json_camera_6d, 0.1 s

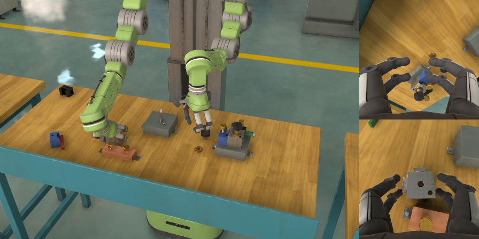R -274 58 1578, 9 22 97, 99 5 -10, 76, tips 18 -46 147, 18 46 147, -18 46 147, -18 -45 147. L 62 26 1389, 1 82 57, -38 -52 76, 33, tips 18 25 131, 18 -25 130, -18 -25 130, -18 25 130. Base. Camera 991, -2 -82 -57
{"right": {"position": [-0.274, 0.058, 1.578], "rotation": [0.074, -0.973, 0.218, 0.993, 0.052, -0.104], "gripper": 0.076, "thumb": [0.018, -0.046, 0.147], "index": [0.018, 0.046, 0.147], "middle": [-0.018, 0.046, 0.147], "ring": [-0.018, -0.045, 0.147]}, "left": {"position": [0.062, 0.026, 1.389], "rotation": [-0.924, 0.229, -0.305, -0.382, -0.524, 0.761], "gripper": 0.033, "thumb": [0.018, 0.025, 0.131], "index": [0.018, -0.025, 0.130], "middle": [-0.018, -0.025, 0.130], "ring": [-0.018, 0.025, 0.130]}, "base": [0.000, 0.000, 0.000]}

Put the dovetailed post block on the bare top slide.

{"right": {"position": [-0.274, 0.066, 1.583], "rotation": [0.075, -0.972, 0.224, 0.993, 0.052, -0.104], "gripper": 0.078, "thumb": [0.018, -0.047, 0.147], "index": [0.018, 0.048, 0.147], "middle": [-0.018, 0.048, 0.147], "ring": [-0.018, -0.048, 0.147]}, "left": {"position": [0.062, 0.026, 1.389], "rotation": [-0.924, 0.230, -0.305, -0.381, -0.525, 0.761], "gripper": 0.033, "thumb": [0.018, 0.025, 0.131], "index": [0.018, -0.024, 0.131], "middle": [-0.018, -0.024, 0.131], "ring": [-0.018, 0.024, 0.131]}, "base": [0.000, 0.000, 0.000]}
